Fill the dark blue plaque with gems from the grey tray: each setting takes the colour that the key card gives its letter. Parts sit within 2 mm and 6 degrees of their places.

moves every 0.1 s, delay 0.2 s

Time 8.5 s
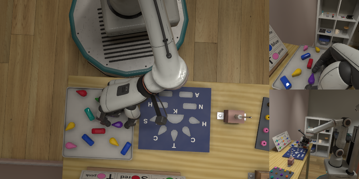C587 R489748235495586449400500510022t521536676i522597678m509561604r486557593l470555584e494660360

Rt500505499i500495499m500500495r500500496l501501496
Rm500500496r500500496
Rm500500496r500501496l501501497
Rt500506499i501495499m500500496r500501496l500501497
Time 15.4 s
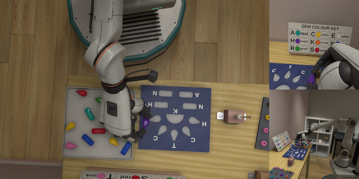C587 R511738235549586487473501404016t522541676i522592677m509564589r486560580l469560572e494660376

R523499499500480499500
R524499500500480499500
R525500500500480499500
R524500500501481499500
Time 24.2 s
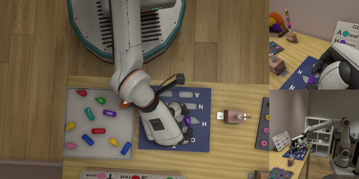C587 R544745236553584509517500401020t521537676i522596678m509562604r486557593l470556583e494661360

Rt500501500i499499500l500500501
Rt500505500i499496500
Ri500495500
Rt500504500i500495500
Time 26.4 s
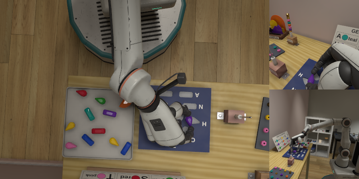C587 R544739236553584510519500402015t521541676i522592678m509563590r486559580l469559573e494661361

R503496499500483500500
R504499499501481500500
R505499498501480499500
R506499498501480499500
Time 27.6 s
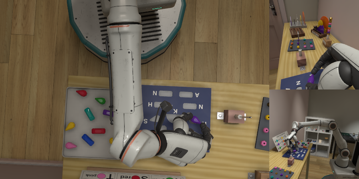C587 R550737236530585544583500444015t521541676i522592678m509564589r485561580l469559572e495675325

R503507500501489500500
R502506501500492499500
R501504501
R500502501501499500500
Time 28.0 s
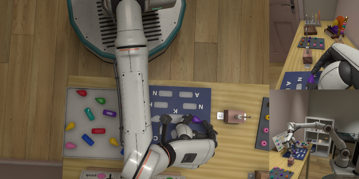C587 R551740236519584550594501465015t521541676i522592678m509564589r485561580l469559572e498683314

R499501501
hold
hold
hold
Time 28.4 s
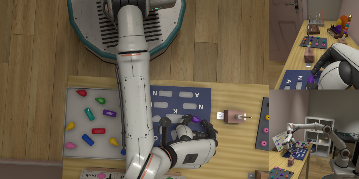C587 R551741236517584552595500468015t521541676i522592678m509564589r485561580l469559572e498685312

R499501499
R498502498
R498504498
R499505499500500499500
R499506500
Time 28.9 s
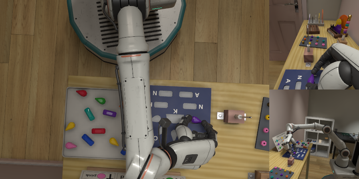C587 R551742235517584552595500468015t521541676i522592678m509564589r485561580l469559572e498685312

R499505501
R500503501
R500501501
hold
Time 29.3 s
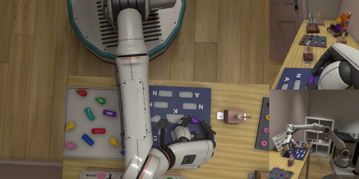C587 R551745235518584552595500468015t521541676i522592678m509564589r485561580l469559572e498686311

R499500501
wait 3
Rt501505499i501496499
Rt500501500i500499500
Rt500499500i500501500
Rt500498500i500502500
Rt500498500i500502500
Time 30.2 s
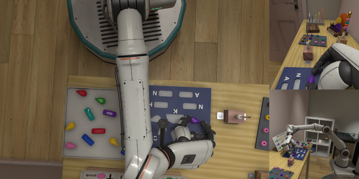C587 R551745235518584552595500468016t522540676i522592678m509564589r485561580l469559572e498686311

Rt500497500i500503500
Ri500504500m500499506r500499502l501498503
Rm500498510r500497509l501496505
Rt500499500m500498511r500499507l500499506
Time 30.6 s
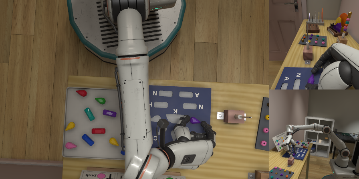C587 R551745235518584552595500468020t521538676i522595678m509564589r485561580l469559572e498686311

Rt500499500m500497506r500499504l500499504
R500497501m499499504r500500503l501500502
R500495501m499500503l501500502
R500491501r500500503l501500502
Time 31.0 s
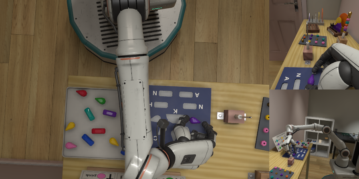C587 R551745235518584552595500468022t521536676i522598678m509561601r486559587l469557579e498686311

R499487501m500501502r500500503l500500502
R495484501t500498500i499501499m500501502r500500503l500500502
R488484500500501500500m500501502l501500502
R477486500500503500500m500501502r500499502l501500502
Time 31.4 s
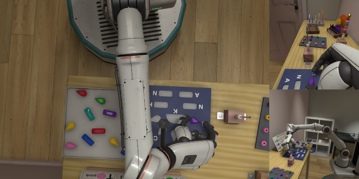C587 R551742235518584552595500468022t521536676i522599678m509560603r486558590l469556581e498686311

R464489500500505500500l501500502
R454493500500507500500r500499501l501499502
R447497500500509500500
R444498500500510500500
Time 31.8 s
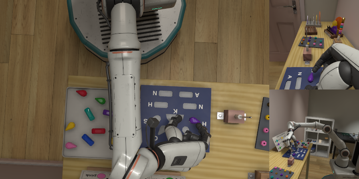C587 R542736235520584550593500464025t521534676i521600678m509561605r486558593l470556584e494683314

R444499500500511500500
R444500500500512501500
R444499500500513501500
R444500500501513501500
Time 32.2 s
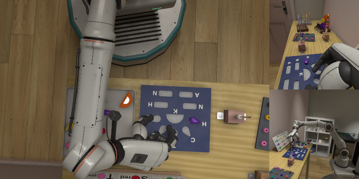C587 R518736234528584546586499450025t521534676i521600678m509561605r486557594l470555585e485679319

R443501500500513501500
R445503500500513501500
R445504501500513501500
R444506501500512501500
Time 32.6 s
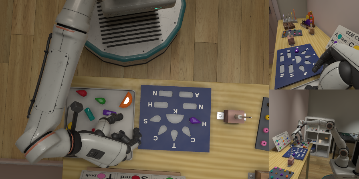C587 R494736233537584540574499433025t521534676i521600678m509561605r486557594l470555585e476677324

R446507501500510501500
R448507500500509501500
R451506500500508500500
R462505500500505500500
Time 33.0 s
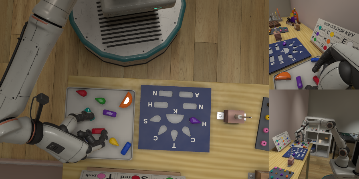C587 R471739233543584533561499421025t521534676i521600678m509561605r486557594l470555585e467678327

R474503500500503501500
R487501500
R495500501
hold
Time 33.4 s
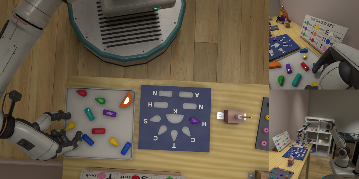C587 R453741232547584529553499415025t521534676i521600678m509561605r486557594l470555585e460682325

hold
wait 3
R502499501
hold
hold
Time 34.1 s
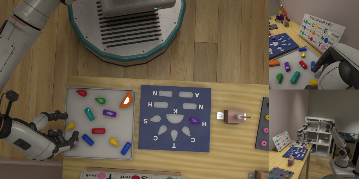C587 R452741232546584529553500415025t521534676i521600678m509561605r486557594l470555585e459683325

R501498501
hold
R501499501t500502500
R500502501t500504500i500493500
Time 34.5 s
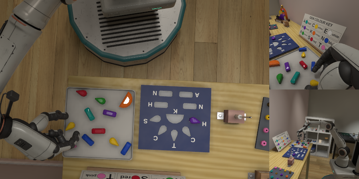C587 R452741232546584529553500415025t521534676i521600678m509561605r486557594l470555585e459683325

R499505500i500491500
R498507500499501500500t500504500
R499508500t500503500i500496500
R500507501t500503500
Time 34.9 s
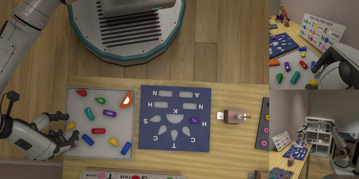C587 R452742232546584529553500415020t521537676i521595678m509561605r486557594l470555585e459683325

R501507501t500503500
R500505501i500497500m500500499r500500499l500500499
R500503501t500501500i500499500m500501500r500500501l500501500
R500501501t500502500i500498500r500500499
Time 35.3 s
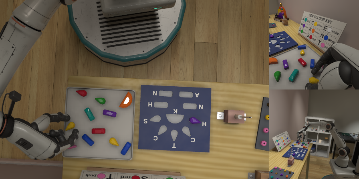C587 R452746232546584528553499415014t521541676i522592678m509562605r486557594l470555585e459683325

Rt500506499i500495499m500500498r500500498l500501498
Rt500501500i500499500m499500500r500500499l501500500
Rt500504499i500496499m500500498r500500498l501500499
Rt500502501i501498501m499500502r500500502l501499501
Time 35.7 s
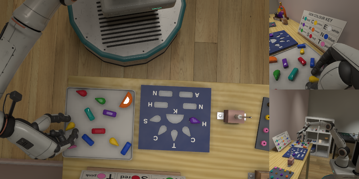C587 R451747232546584528553499415011t521544676i522589678m509562605r486557593l470556584e459683325

hold
Rt500502501i501497501
R501499501t500501499i499498499
Rt500505498i500495498m501500497r500501497l500501498
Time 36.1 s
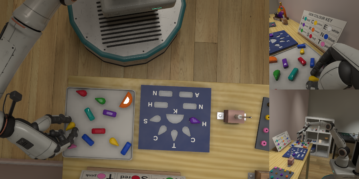C587 R451747232546584528553499415006t522547677i523586679m508562605r486557594l470555584e459683325

Rt500506498i500495498m501499495r500500496l501500496
Rt500507498i500494498m501500495r500500496l501500496
Rm500500495r500500496l501501496
Rm500500495r500500496l501501496
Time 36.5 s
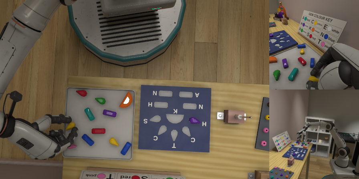C587 R452747232546584528553499415004t522547676i522584678m509562602r486557591l470556582e459683325

Ri501494499r500500496
R501497501t501507498m500500496r500501496l500501497
R501494501i501494498m500500496r500501496l500501497
R500490501t501508499i501493498m500500496r499501496l500501497
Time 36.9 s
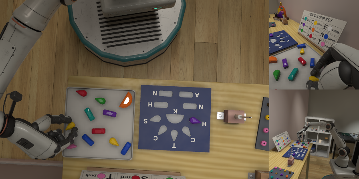C587 R452747232546584528553499415004t521547676i522584678m509562597r486557586l471557577e459683325

R500486501m500500496r499501497l500501497
R504484501500499500500t500508498m500501496r499501497
R511483501t500509498i501491498r500502498l500501498
R523485500500499500500m500502498l500501499
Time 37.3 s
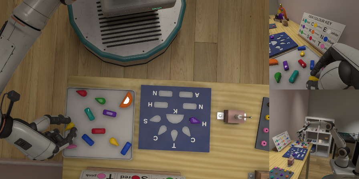C587 R452743232546584528553499415004t522548677i522584678m509562592r486558582l470558573e459683325

R535489500500498500500i501490497r500502499
R545494499500497500500t501509497r499502499
R552496499500497500500t501510497
R554498499500497500500
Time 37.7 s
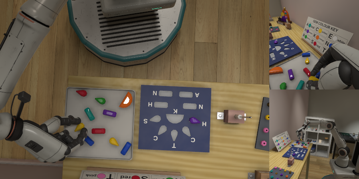C587 R463738231546584529555499416005t521548677i522584678m510564589r486560580l469559572e464680327

R555498499500496500500
R555499499499496500500
R555500499499496500500
R554501499500497500500
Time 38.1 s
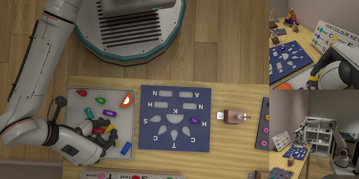C587 R487737230543584532560500420005t522548677i522584678m510564589r485561579l469559572e473675329

R554502499500497499500
R552503499499497499500
R549504499499498499500
R539504500499499500500
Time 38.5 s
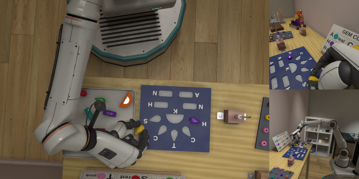C587 R510738230541584535564500423005t522548677i522584678m510564589r485561579l469559572e481673330

R526504500499499500500
R514503500
R505502500
hold
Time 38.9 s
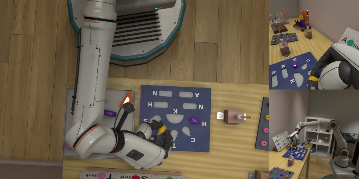C587 R525741229540584536566501425005t522548677i522584678m510564589r485561579l469559572e487672330

hold
hold
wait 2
R498500501
hold
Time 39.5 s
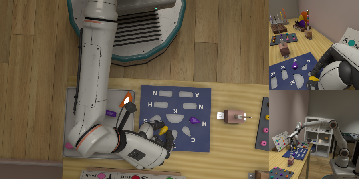C587 R526741229540584535566500425005t522548677i522584678m510564589r485561579l469559572e487672330

hold
hold
R499500501500499499500
R499502501
R499505501499500499500
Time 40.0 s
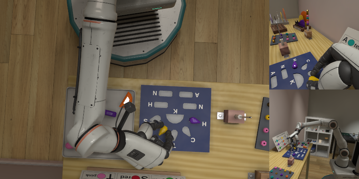C587 R525741229540584535566500425005t522548677i522584678m510564589r485561579l469559572e487672330

R499506501499500499500
R499505501
R500504500
R500503500
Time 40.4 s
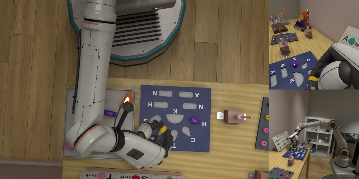C587 R525743229541584535567498425005t522548677i522584678m510564589r485561579l469559572e487672329

R500502501
hold
hold
hold
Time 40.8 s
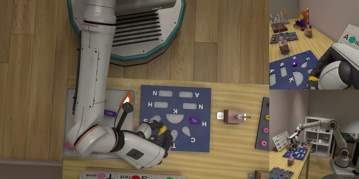C587 R525745229542584535567498425005t522548677i522584678m510564589r485561579l469559572e487673329

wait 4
R500500501
hold
hold
hold
R500498501
hold
hold
R500500500t500510497
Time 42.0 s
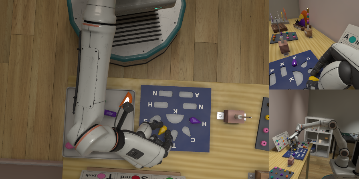C587 R525745229542584535567498425005t522548677i522584678m510564589r485561579l469559572e487673329

hold
hold
hold
R500498501
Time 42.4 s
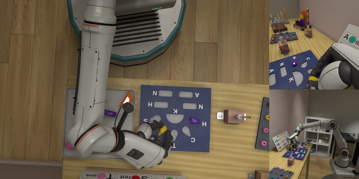C587 R525745229542584535567498425004t521548676i522584678m510564589r485561579l469559572e487673329

hold
hold
R500500501
hold
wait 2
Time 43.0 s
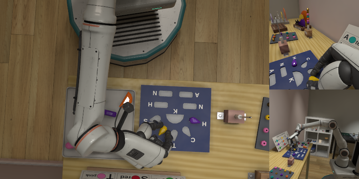C587 R525745229542584535567498425004t521548676i522584678m510564589r485561579l469559572e487673329

Rt500505499i501495499
R499499501t499500500i500499500
Rt500499500i500501500
Rt500498500i500502500
hold
Rt500497500i499503500
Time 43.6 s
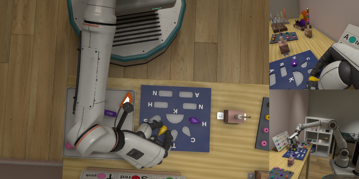C587 R525745229542584535567498425006t521547677i522585679m510564589r485561579l469559572e487673329

Rt500497500i499504500m500497504r500500504l501498504
Rm500499505r500499506l500498504
Rm499498510r501495507l501497508
Rm499500507r500498508l500499505
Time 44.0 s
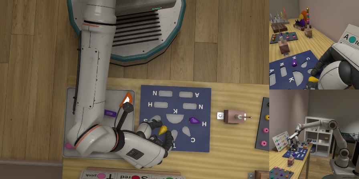C587 R525745229542584535567498425010t521544677i522588678m510564590r485561580l469559573e487673329

Rr500501505l501500504
Rm500500503r500501505l501500502
R500498501m500500503r500500503l501500502
R500495501m500500503l500500502
